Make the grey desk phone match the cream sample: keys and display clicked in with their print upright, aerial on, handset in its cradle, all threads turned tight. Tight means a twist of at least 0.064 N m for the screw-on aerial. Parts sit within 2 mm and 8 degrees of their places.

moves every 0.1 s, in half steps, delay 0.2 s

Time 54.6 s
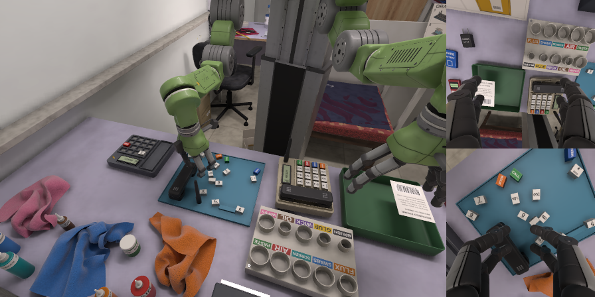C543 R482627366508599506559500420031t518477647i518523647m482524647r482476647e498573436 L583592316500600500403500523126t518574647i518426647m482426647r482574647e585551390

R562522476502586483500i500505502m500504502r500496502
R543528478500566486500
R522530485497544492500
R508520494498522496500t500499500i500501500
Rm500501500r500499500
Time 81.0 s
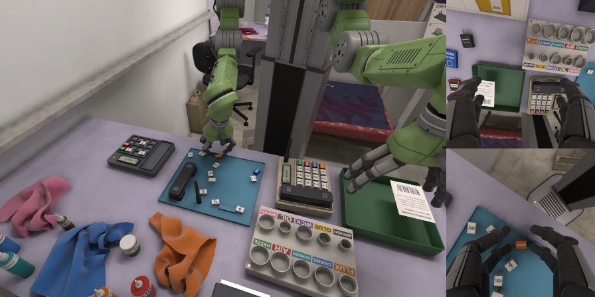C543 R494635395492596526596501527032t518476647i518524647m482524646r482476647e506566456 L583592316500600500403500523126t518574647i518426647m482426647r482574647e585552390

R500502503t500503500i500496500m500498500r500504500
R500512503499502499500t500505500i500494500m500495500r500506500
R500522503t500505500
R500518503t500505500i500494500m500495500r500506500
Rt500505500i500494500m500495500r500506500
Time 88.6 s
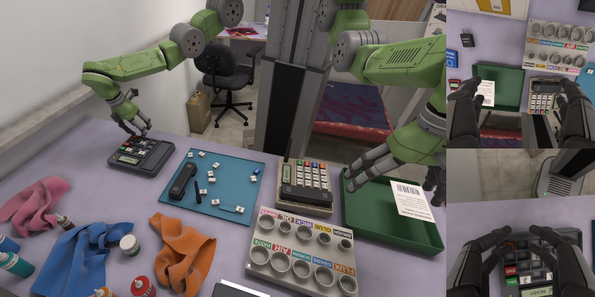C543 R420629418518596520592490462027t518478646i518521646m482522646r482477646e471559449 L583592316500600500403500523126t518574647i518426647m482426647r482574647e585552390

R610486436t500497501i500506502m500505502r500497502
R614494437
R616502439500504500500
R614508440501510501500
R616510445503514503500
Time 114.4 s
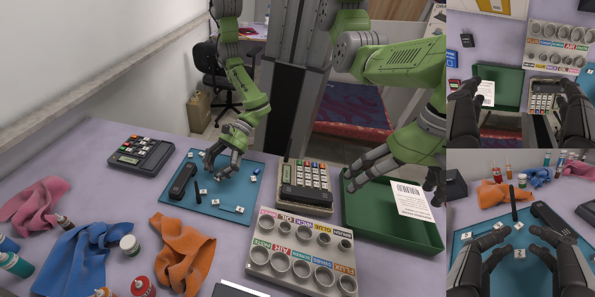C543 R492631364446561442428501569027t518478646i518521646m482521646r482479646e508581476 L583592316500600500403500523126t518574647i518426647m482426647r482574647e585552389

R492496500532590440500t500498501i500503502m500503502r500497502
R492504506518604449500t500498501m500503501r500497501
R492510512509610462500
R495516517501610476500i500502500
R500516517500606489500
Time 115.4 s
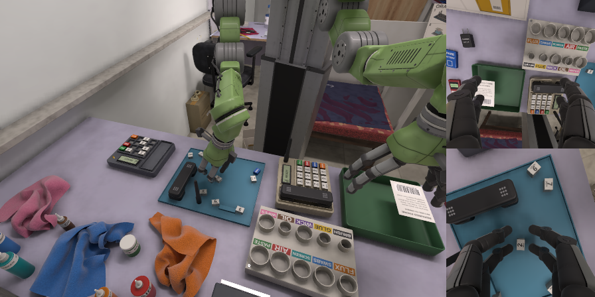C543 R491635368480596517563500577027t518479647i518522647m482522646r482478646e507570435 L583592316500600500403500523126t518574647i518426647m482426647r482574647e585552390

hold
hold
hold
R500512503t500505500i500495500m500495500r500505500
R500524503
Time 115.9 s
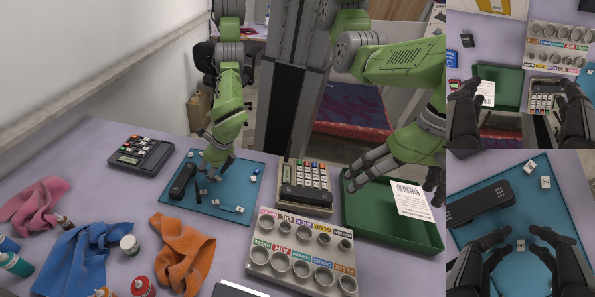C543 R491636368480597517565500576027t518479647i518522647m482522646r482478646e507570434 L583592316500600500403500523126t518574647i518426647m482426647r482574647e585552390

R500520503t500505500i500495500
Rt500505500i500495500m500495500r500505500
R500498503499498499500t500505500i500495500r500505500
Rt500505500i500495500m500495500r500505500
Rt500505500i500495500m500499500r500500499
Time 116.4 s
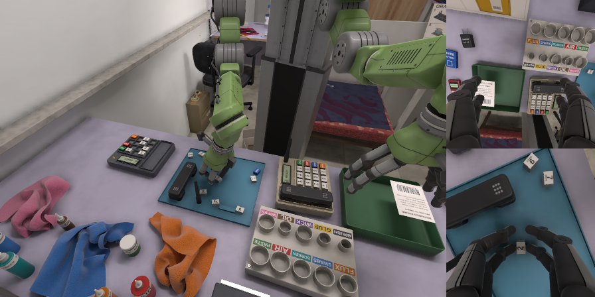C543 R491639368480596517565500576013t518486647i518515647m482516646r482484647e507570434 L583592316500600500403500523126t518574647i518426647m482426647r482574647e585552390

Rt500505500i500495500m500500499r500499500
Rt500505500i500495500
Rt500504500i500495500
Rt500501499i500498499m500498499r500503499
Rt500504498i500494497m500493498r500508497
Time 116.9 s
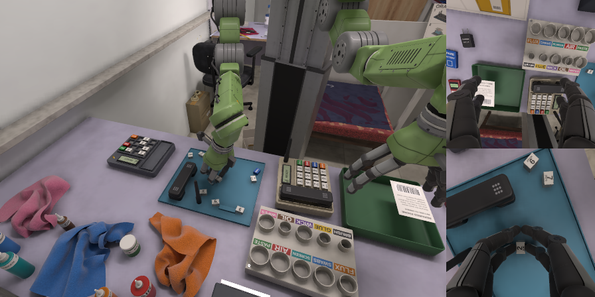C543 R491639368481597517564500577000t518494647i518508647m482515646r482484647e507571435 L583592316500600500403500523126t518574647i518426647m482426647r482574647e585552390

Rt500507496i500489494m500488496r500513495
Rt500505497i500492496m500491497r500509496
R499492501t500502499i500497499m500496499r500504499
R499482501i500497499
R493454504t500501499i500498499
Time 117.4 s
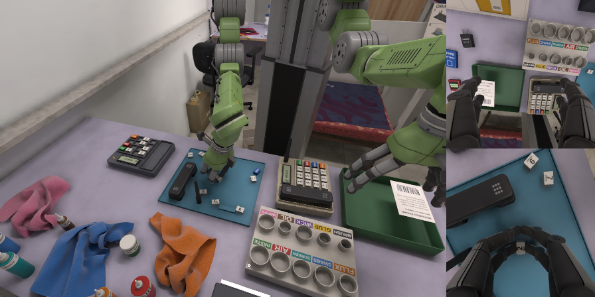C543 R491639368480597517564500577000t518495646i518506646m482514646r482486646e507571435 L583592316500600500403500523126t518574647i518426647m482426647r482574647e585552390

R482428510500498500500
R452412521500492500500
R420414532500488500500
R394432542500486500500t500503500i500497499
R380452549501484501500
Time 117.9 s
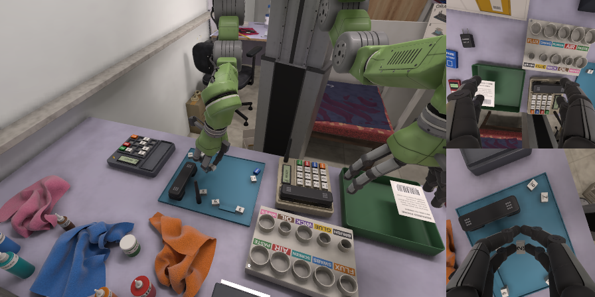C543 R485624370480597515561500579000t518494646i518507646m482514646r482485647e505569437 L583592316500600500403500523126t518574647i518426647m482426647r482574647e585552390

R371472552501484501500
R370482550501484501500t500502499
R368492552501484501500
R370500553501482501500
R370510553501482501500
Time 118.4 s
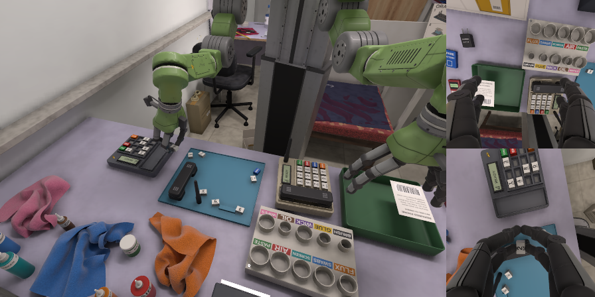C543 R454615382478597512550500587000t518494646i518507646m482514646r482485647e497567444 L583592316500600500403500523126t518574647i518426647m482426647r482574647e585552390

R371522552500484503500
R380542549500484503500
R396560542499484501500
R431566529499488501500
R466560515
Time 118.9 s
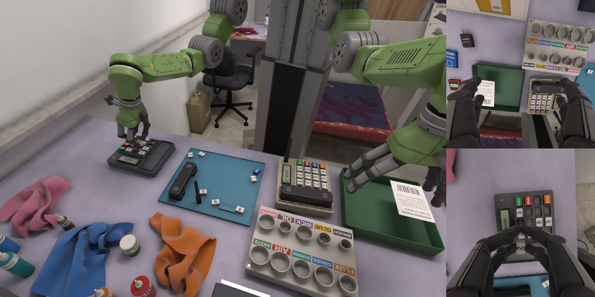C543 R422621394477597510537499593000t518494646i518507646m482514646r482485647e487568447 L583592316500600500403500523126t518574647i518426647m482426647r482574647e585552390

R492536506
R500514503
hold
hold
hold
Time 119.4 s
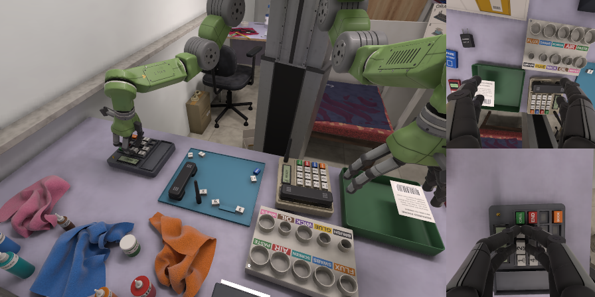C543 R415631396476597509533500594000t518494646i518507646m482514646r482485646e483570447 L583592316500600500403500523126t518574647i518426647m482426647r482574647e585552390

R501506501500496500500
R501512501500494500500t500498500i500501499m500499499r500502499
R501510501t500490500i500508500m500504500r500497500
R501500501t500486500i500513500m500507500r500494500
R500488503t500488501i500512501m500507501r500492501
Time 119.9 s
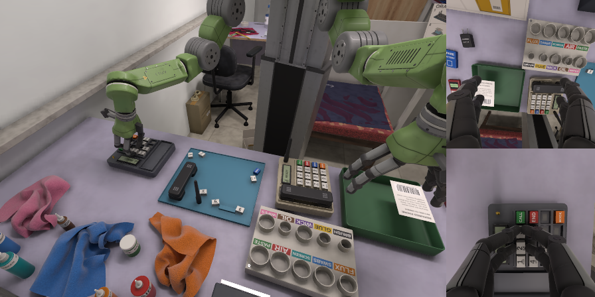C543 R415633396476597508531500595000t518493646i518508646m482515646r482486646e483570448 L583592316500600500403500523126t518574647i518426647m482426647r482574647e585552390

R500476500499500501500i500508501
R494476489489496503500t500497500m500502500r500498500
R491488480480494506500
R493498485485496505500
R497506494
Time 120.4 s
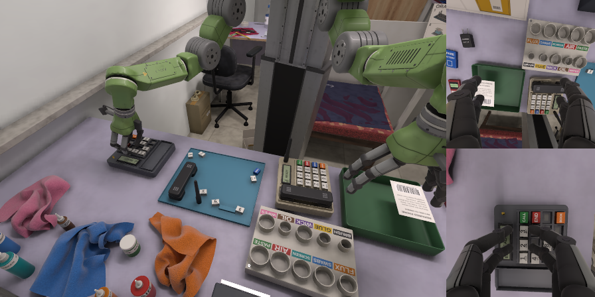C543 R415629394474597503529505596026t518479647i518521647m482522647r482479647e484570448 L583592316500600500403500523126t518574647i518426647m482426647r482574647e585552390

R500520500
R501530501
R503528503m500500501
hold
Rm500500504
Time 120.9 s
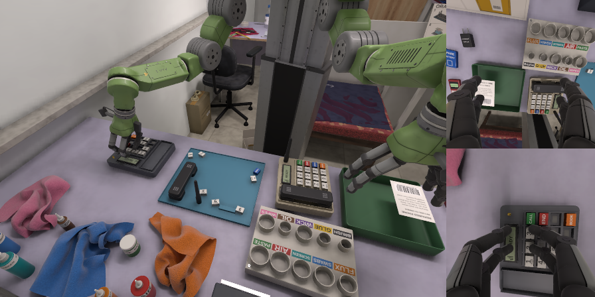C543 R414631393472596498528510595027t518478647i518521647m482522644r482479647e484571449 L583592316500600499403500523126t518574647i518426647m482426647r482574647e585552390

hold
R504516501t500498500i500503500m500504505r500497500
R513484504499504501500
R528448505499510499500m500505504
R560420504498526496500
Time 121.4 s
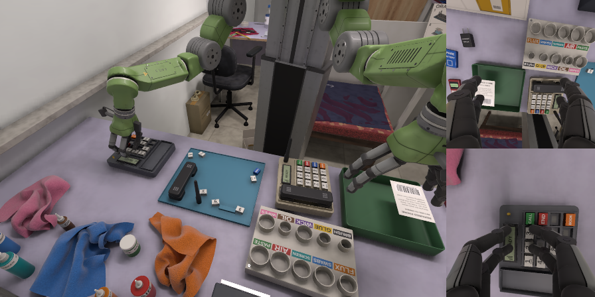C543 R414630393473596498528509596029t518477647i518523647m482521646r482477647e484571449 L583592316500600499403500523126t518574647i518426647m482426647r482574647e585552390

R595418502498544493500m500500499
R620434490498554490500m500499498
R624448471498554490500
R620462454498554487500
R616472439497556486500
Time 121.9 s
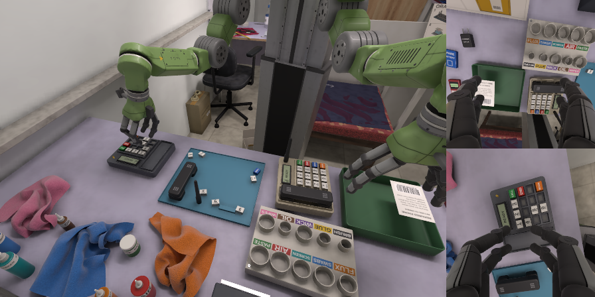C543 R435614392479598504556509582032t518476647i518524647m482524647r482476647e491570451 L583592316500600500403500523126t518574647i518426647m482426647r482574647e585552390

R611480426495556487500
R605484418494554489500
R599490410493554490500
R591496401490554490500
R578502392490554490500
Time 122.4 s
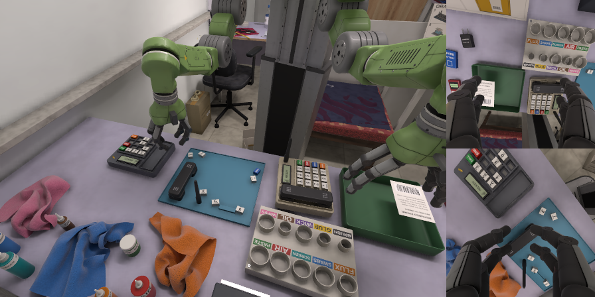C543 R463609374490599508588505547032t518476647i518524647m482524647r482476647e495566441 L583592316500600500403500523126t518574647i518426647m482426647r482574647e585552390

R562512385488554492500
R539532386490552493500
R523556398489546495500
R511588436491528497500
R504612476493512499500
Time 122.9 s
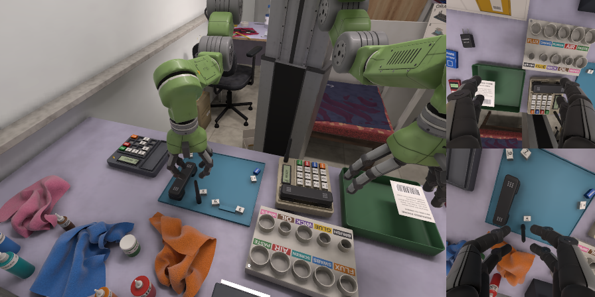C543 R479613346499600504600501503032t518476647i518524647m482524647r482476647e496561421 L583592316500600500403500523126t518574647i518426647m482426647r482574647e585552390

R501604501
R500574506
R500538503
hold
hold
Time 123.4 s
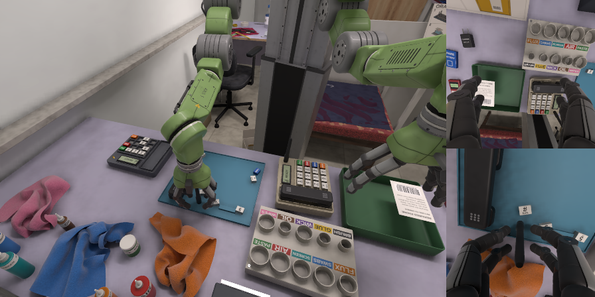C543 R480635341500600501600500494032t518476647i518524647m482524647r482476647e496558415 L583592316500600499403500523126t518574647i518426647m482426647r482574647e585552390

R500500503
hold
hold
hold
hold
R499498504
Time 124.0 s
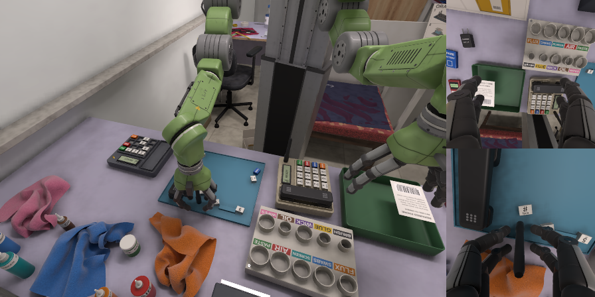C543 R480637340500600500600500494032t518476647i518524647m482524647r482476647e496558415 L583592316500600500403500523126t518574647i518426647m482426647r482574647e585552390

hold
R499496504
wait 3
R500500503t500505500i500494500m500495500r500505500
hold
Rt500505500i500494500m500495500r500505500
Rt500505500i500494500m500495500r500505500
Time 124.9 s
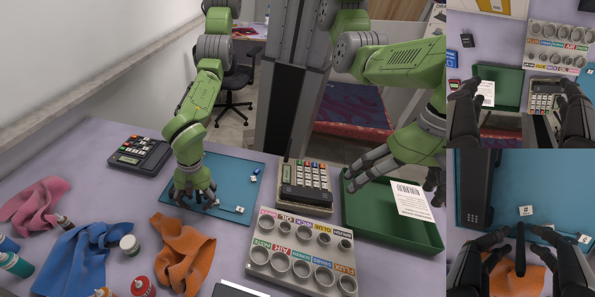C543 R480637340500600500600500494030t518477647i518523647m482523647r482477647e496558415 L583592316500600500403500523126t518574647i518426647m482426647r482574647e585552390

Rt500505500i500494500m500495500r500505500
Rt500505500i500494500m500495500r500505500
Rt500505500i500494500m500494500r500505500
Rt500500499i500499499m500495500r500505500
Rt500499500m500494500r500505500
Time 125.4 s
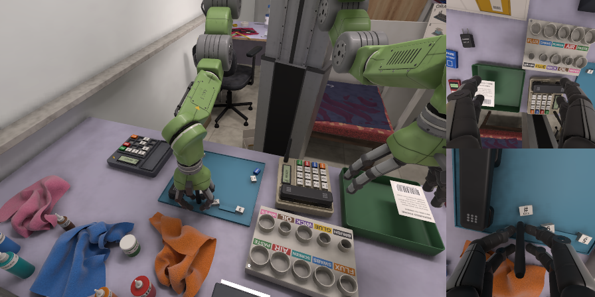C543 R480637340500600500600500494014t518485647i518515647m482515647r482485647e496558415 L583592316500600500403500523126t518574647i518426647m482426647r482574647e585552390

Rm500494500r500505500
Rm500494500r500505500
Rm500495500r500505500
Rt500506498i500494498m500494497r500505497
Rt500512495i500484494m500486492r500514493
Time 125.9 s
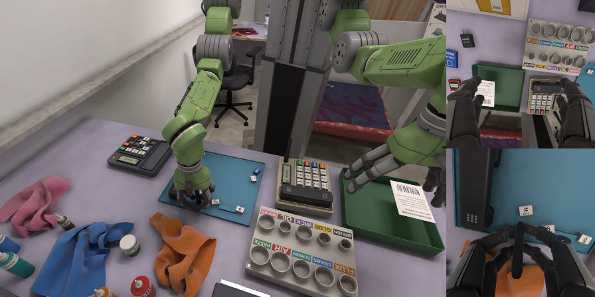C543 R480637340500600500600500494014t518484647i518515647m482508647r482491647e496558415 L583592316500600500403500523126t518574647i518426647m482426647r482574647e585552390

Rt500517492i500476489m500478487r500522487
R500496503t500517492i500475488m500478487r500522487
R500486503m500478487r500522487
R497472506r500522488
R476440516500498500500
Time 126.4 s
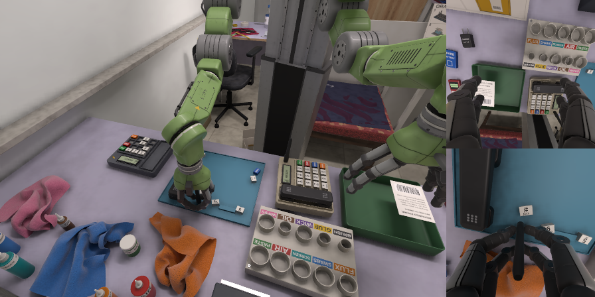C543 R480637341500600500600500494010t518487646i518513646m482504646r482494645e496558415 L583592316500600500403500523126t518574647i518426647m482426647r482574647e585552390

R450414532500494500500
R418418549500490500500
R397442562501488499500
R384464570501486499500
R380476571503486500500
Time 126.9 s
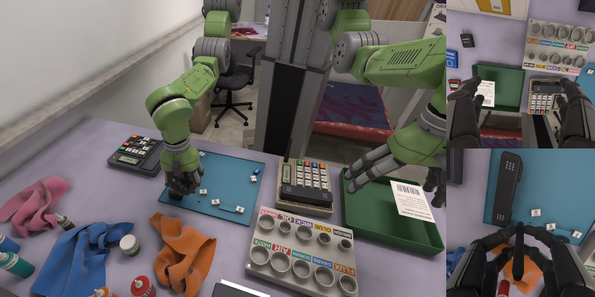C543 R471622346500600499600500498010t518487646i518513646m482504646r482494645e493562421 L583592316500600500403500523126t518574647i518426647m482426647r482574647e585552390

R379486573501486501500
R380490574501486501500
R380496574501486501500
R380500574501488501500
R382504573500488500500
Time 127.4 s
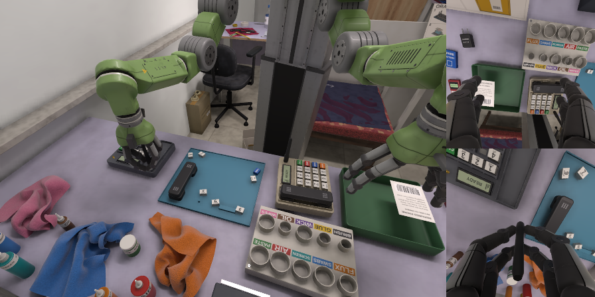C543 R444617361500600500600500509010t518487646i518513646m482504646r482494645e481563429 L583592316500600500403500523126t518574647i518426647m482426647r482574647e585552390

R383512571500486500500
R389528568501486501500
R400544562500488503500
R436548541
R474540516499496501500
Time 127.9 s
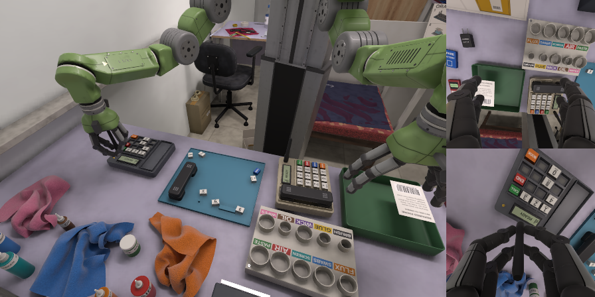C543 R410619381501600500598499522010t518487646i518513646m482504646r482494645e466558434 L583592316500600500403500523126t518574647i518426647m482426647r482574647e585552390

R497522503
hold
hold
hold
hold
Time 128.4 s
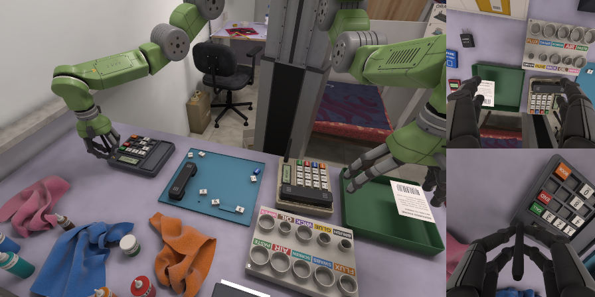C543 R401628386501600500597499526010t518487646i518513646m482504646r482494645e460556435 L583592316500600500403500523126t518574647i518426647m482426647r482574647e585552390

hold
hold
R503498500
hold
hold
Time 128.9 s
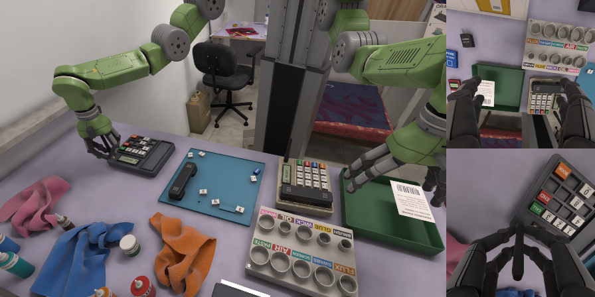C543 R402628386500600500597500525010t518487646i518513646m482504646r482494645e461556435 L583592316500600500403500523126t518574647i518426647m482426647r482574647e585552390

hold
R501504501
R503508503
R503512503
R500514503
hold
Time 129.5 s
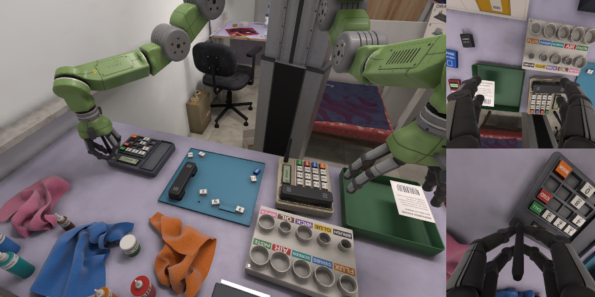C543 R402629385500600500597500525010t518487646i518513646m482504646r482494645e461556435 L583592316500600500403500523126t518574647i518426647m482426647r482574647e585552390

hold
R501498501
hold
Rt500512495i500481491m500483491r500517491
R501496501t500504499i500493498m500494498r500506498
Rt500499500i500501500m500501500r500499500
Rt500499500i500501500m500501500r500499500
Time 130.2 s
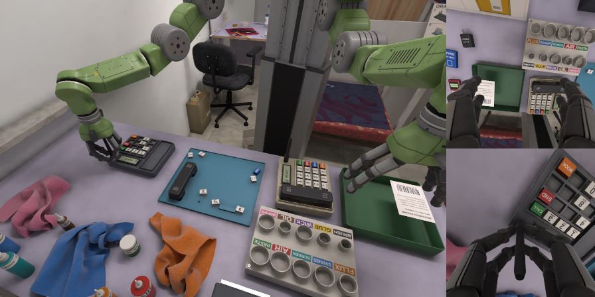C543 R402631386500600500597500525010t518487646i518513646m482505646r482494645e460556434 L583592316500600500403500523126t518574647i518426647m482426647r482574647e585552390

Rt500498499i500501499m500501499r500499499
Rt500498499i500502499m500502499r500498499
R503494503t500495500i500505500m500507500r500493500
R503472503t500493501i500508501m500514501r500488501
R501444501t500496500i500505500r500489501
R500408503t500499500i500502500
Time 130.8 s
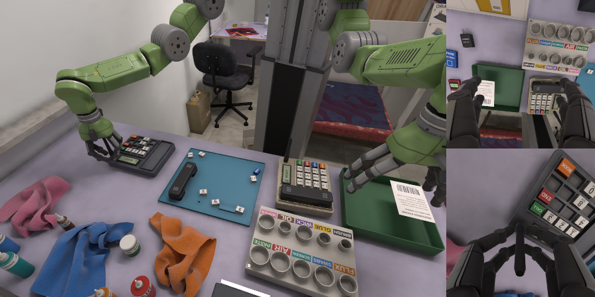C543 R402630386500600500597500525021t518481646i518518646m482510646r482488646e461556434 L583592316500600500403500523126t518574647i518426647m482426647r482574647e585552390

R504388496501504501500
R519402466503516500500
R538436431506532500500m500501500r500499500
R560476411508546500500
R577502407510556498500
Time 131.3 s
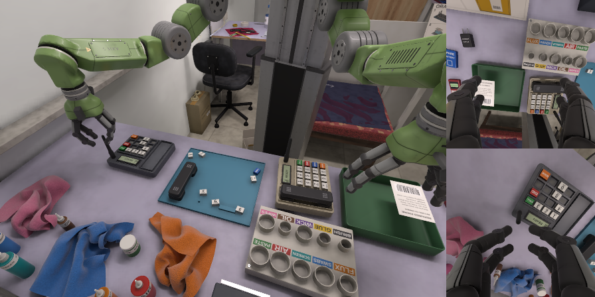C543 R404608381499600501598500518027t518479646i518521647m482521647r482479646e462554434 L583592316500600499403500523126t518574647i518426647m482426647r482574647e585552390

R591516415510562498500
R600518424508564500500
R607522436507564498500
R609524443507562496500
R612528455506562494500
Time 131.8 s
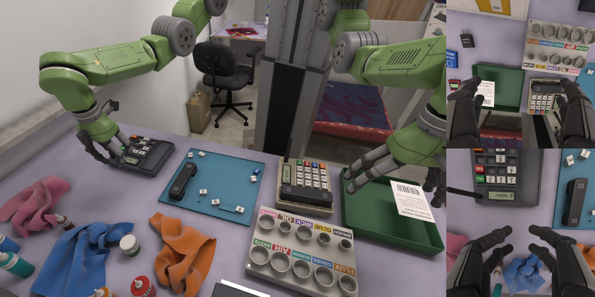C543 R425610359502600509595501468026t518479646i518521647m482521647r482479646e468547418 L583592315500600500403500523126t518574647i518426647m482426647r482574647e585552390

R614528462506564494500
R617532473507564493500
R618534480505564491500
R619540494503564491500
R616544503503564491500
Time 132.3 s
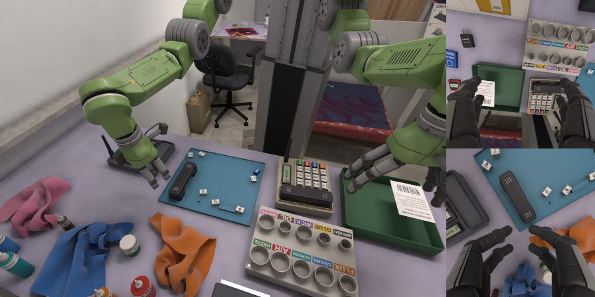C543 R455618348513599512563501423026t518479646i518521647m482521647r482479646e478547411 L583592316500600500403500523126t518574647i518426647m482426647r482574647e585552390

R611550517503562491500
R600556526501560490500
R574554529500546492500
R544544523500530494500
R519526512500516497500
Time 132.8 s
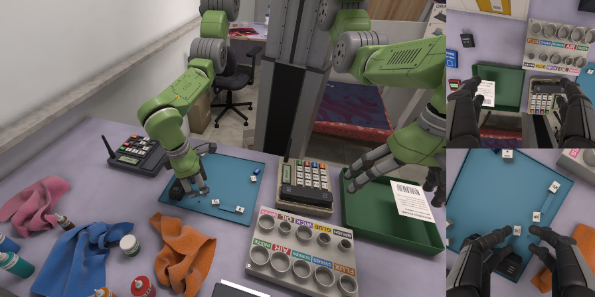C543 R483631351524597504515500401026t518479646i518521647m482521647r482479646e491562420 L583592316500600500403500523126t518574647i518426647m482426647r482574647e585552390

hold
hold
hold
hold
hold
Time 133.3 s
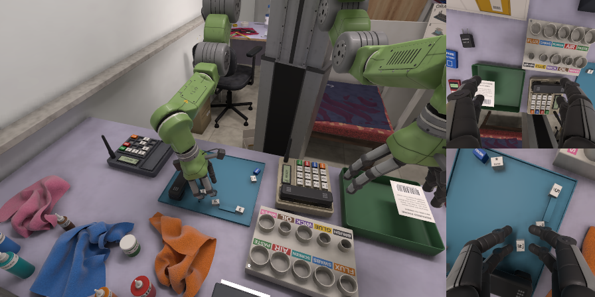C543 R487636352526597502505500400026t518479646i518521647m482521647r482479646e493566425 L583592315500600500403500523126t518574647i518426647m482426647r482574647e585552390

R499498504
hold
R499498504
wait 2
R500512503t500504500i500495500m500495500r500505500
R500524503499498499500
R500520503t500504500i500495500m500495500
Rt500504500i500495500m500494500r500505500
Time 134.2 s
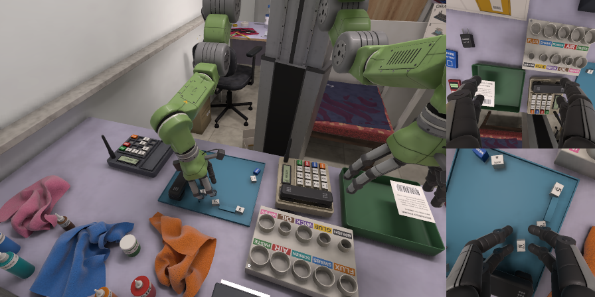C543 R487637353526597502505501400022t518481646i518519647m482519647r482481646e493567425 L583592316500600500403500523126t518574647i518426647m482426647r482574647e585552390

Rt500504500i500495500m500495500r500505500
Rt500504500i500495500m500494500r500505500
Rt500504500i500495500m500499499r500500499
Rt500504500i500495500r500500499
Rt500504500i500495500m500500499
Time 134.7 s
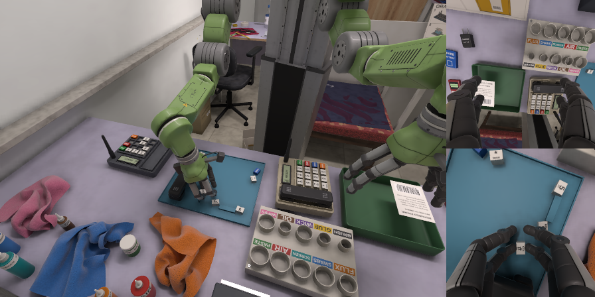C543 R487639353526596501506500400009t518487646i518512647m482514648r482485647e493566425 L583592316500600500403500523126t518574647i518426647m482426647r482574647e585552390

Rt500504500i500495500
Rt500504500i500496500r500500501
Ri500499500r500501500
Rt500502498i500494497m500494498r500506498
Rt500505497i500489495m500489496r500511496
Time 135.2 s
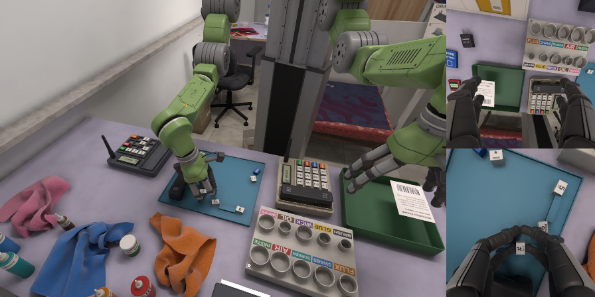C543 R487639353526596501506500400000t518492647i518507647m482515647r482484647e493566425 L583592316500600500403500523126t518574647i518426647m482426647r482574647e585552390

R500492503i500491495m500490496r500509496
R500480503t500502499i500496498m500495498r500504498
R496454504
R490428510500496500500t500501499i500497498
R477408522500470500500
